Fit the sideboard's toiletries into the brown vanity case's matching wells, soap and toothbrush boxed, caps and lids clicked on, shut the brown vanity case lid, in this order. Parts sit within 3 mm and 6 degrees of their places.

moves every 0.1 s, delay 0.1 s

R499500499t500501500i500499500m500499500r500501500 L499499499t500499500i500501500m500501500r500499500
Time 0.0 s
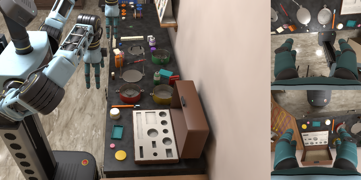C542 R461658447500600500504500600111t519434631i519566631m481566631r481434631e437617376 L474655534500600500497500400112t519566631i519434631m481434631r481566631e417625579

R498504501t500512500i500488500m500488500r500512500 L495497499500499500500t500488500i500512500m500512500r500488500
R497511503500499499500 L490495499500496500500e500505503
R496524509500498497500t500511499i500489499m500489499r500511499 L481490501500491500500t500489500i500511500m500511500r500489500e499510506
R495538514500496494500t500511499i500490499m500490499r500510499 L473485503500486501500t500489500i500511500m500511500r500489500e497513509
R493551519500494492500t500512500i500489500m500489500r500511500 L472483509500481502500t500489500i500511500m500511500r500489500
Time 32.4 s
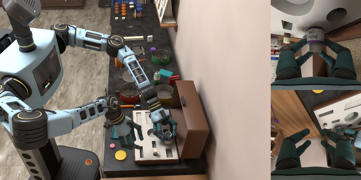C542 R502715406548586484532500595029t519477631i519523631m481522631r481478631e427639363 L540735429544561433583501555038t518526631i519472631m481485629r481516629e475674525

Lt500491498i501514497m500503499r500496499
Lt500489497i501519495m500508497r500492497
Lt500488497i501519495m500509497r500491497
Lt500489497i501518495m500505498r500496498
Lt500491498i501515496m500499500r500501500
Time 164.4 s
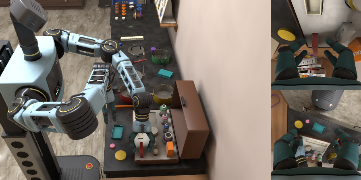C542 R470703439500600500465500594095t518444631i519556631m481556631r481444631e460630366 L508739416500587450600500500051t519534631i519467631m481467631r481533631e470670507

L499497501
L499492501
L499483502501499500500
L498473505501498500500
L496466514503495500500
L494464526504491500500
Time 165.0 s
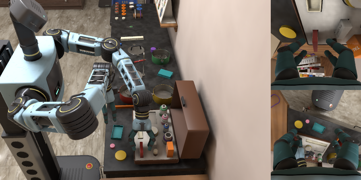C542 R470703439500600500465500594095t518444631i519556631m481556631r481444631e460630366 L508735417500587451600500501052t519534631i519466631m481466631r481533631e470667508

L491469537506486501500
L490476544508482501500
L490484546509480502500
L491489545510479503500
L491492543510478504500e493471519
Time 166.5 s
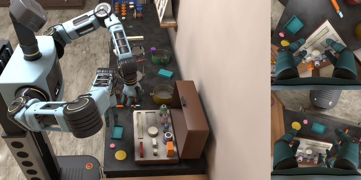C542 R473713442499600500475500597095t518444631i519556631m481556631r481444631e465634370 L499718465511599491565500576052t519534631i519466631m481466631r481533631e464637536

R511553513501521499500e517522525 L491497551506481508500
R511552512501519499500 L491498547505484507500
R509550510501516499500 L493499537503488505500
R507541508500512499500 L495499524502493503500
R504528504
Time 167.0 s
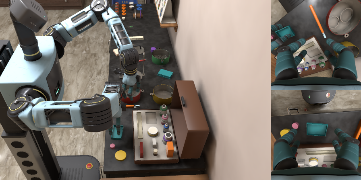C542 R478735447499600500504500600095t518444631i519556631m481556631r481444631e472643381 L496717485502600499544500590052t519534631i519466631m481466631r481533631e458635547

R501515501501504499500 L498499504501499501500
R500506500 L498500500
hold
R499501500500500500500
R499500500
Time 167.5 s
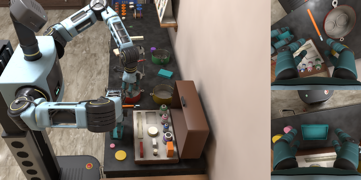C542 R479743448500600500510500599095t518444631i519556631m481556631r481444631e473648383 L495717488500600500541499591052t519534631i519466631m481466631r481533631e457635548

hold
L499499500
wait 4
R499500499 L499500499
R499500498
hold
hold
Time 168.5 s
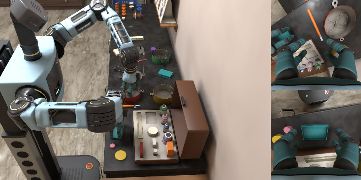C542 R479743448500600500510500599095t518444631i519556631m481556631r481444631e473648383 L495717488500600501541499591052t519534631i519466631m481466631r481533631e457635548

hold
R499499500
R499500500
R499503499
R499507498
R499512498500499499500
R499516498
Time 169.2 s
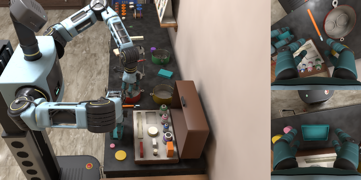C542 R479744448500600500510500599095t518444631i519556631m481556631r481444631e473648383 L495717488500600501541499591052t519534631i519466631m481466631r481533631e457635548

R500514499e502505505
R499510499
hold
hold
hold
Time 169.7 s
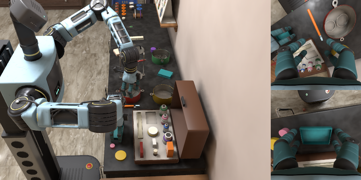C542 R479749448500600500509500600095t518444631i519556631m481556631r481444631e474650385 L495717488500600501541499591052t519534631i519466631m481466631r481533631e457635548

hold
Rt500512500i500488500m500489500r500513500 L498499505500497500500t500512500i500489500m500488500r500512500
Rm500488500 L497500511500494500500t500516500i500484500m500484500r500517500
Rt500510500i500489500m500489500 L495500521500489500500
Rt500501500i500495500m500496500r500504500 L493500528500484500500
Rt500505501i500489501m500490501r500511501 L493500533500481500500
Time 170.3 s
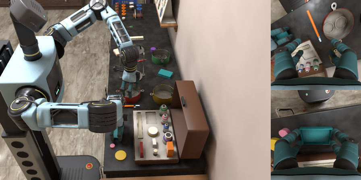C542 R479749447500600500509500600078t518453631i519548631m481548631r481453631e474650385 L495718491500600500535500593078t519548632i519453632m481453631r481547632e456635551

Rt500510500i500482500m500483500r500518500 L492500533500481500500
L493500527500485500500e485506521
R499499500 L495500520500489500500e489508516
R500494500 L497500511e494507510
R503488501
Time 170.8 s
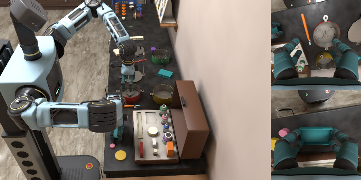C542 R479749448500600500509500600077t518454631i519547631m481547631r481454631e474650385 L492718503500600500512500599083t519550631i519450631m481451631r481550631e448637561

R512477504500499500500
R522469509500498500500
R536467516500497500500
R546470521500496500500
R553477525500495500500e505506526
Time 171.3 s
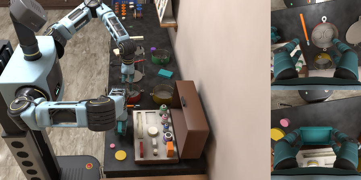C542 R486740450501600500508500600077t518454631i519547631m481547631r481454631e473647385 L492718505500600500510500600083t519550631i519450631m481450631r481550631e447638562

R557483526500494500500e505509533
R559490527500494500500
R558498526500494499500
R551508523501495499500
R541516518
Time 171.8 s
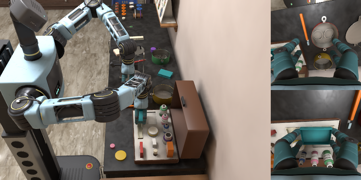C542 R510733462499600499499501600077t518454631i519547631m481547631r481454631e475652399 L492718505500600500510500600083t519550631i519450631m481450631r481550631e447638562

R527518512
R514515506500499498500
R505509501
hold
R499501499
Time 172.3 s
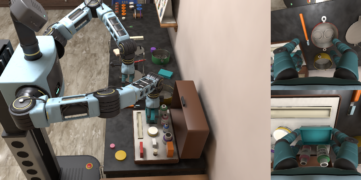C542 R522739467499600500496500600077t518454631i519547631m481547631r481454631e474662411 L492718505500600500510500599083t519550631i519450631m481450631r481550631e447638562

hold
hold
R499500499
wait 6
R498499498
hold
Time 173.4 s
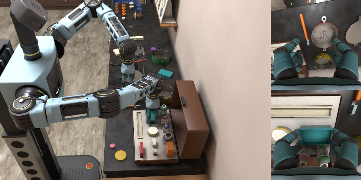C542 R522740467500600500496500600077t518454631i519547631m481547631r481454631e474662411 L492718505500600500510500599083t519550631i519450631m481450631r481550631e447638562

hold
hold
R499500499
R499502498
R499504498
R499505498
